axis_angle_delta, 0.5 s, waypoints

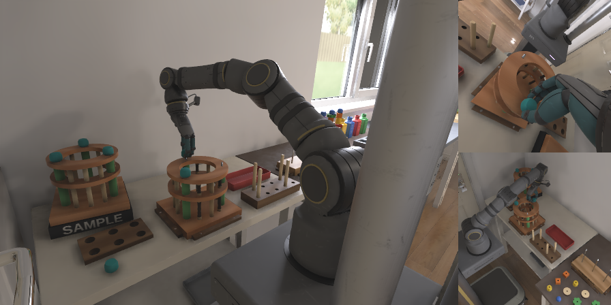R 520 36 178, 21 -4 -98, -96 19 -21, 22, tips 13 21 105, 20 56 105, 5 56 105. Base. Camera -122 392 442, 73 -59 -34, -62 -78 3

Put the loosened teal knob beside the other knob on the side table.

position: -0.3 0.4 2.6; rotation: -0.01 0.00 -1.00 8.0; gripper: 0.8; thumb: 0.0 0.4 -0.1; index: 0.0 -0.3 0.0; middle: 0.0 -0.1 0.0
base: 0.0 0.0 0.0
